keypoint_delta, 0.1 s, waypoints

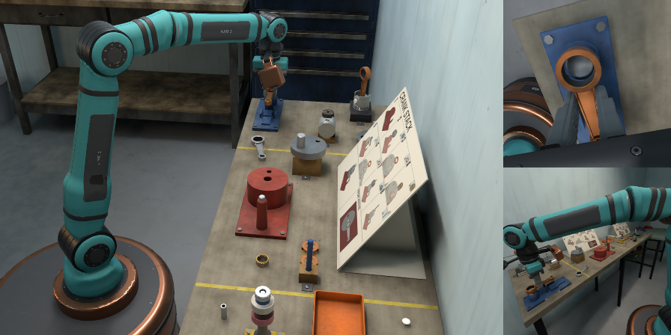R 56 783 1634, 0 100 -2, 99 0 -14, 20. Camera 853, 0 55 83, 100 1 0

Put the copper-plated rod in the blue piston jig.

R500519498510499500491499502
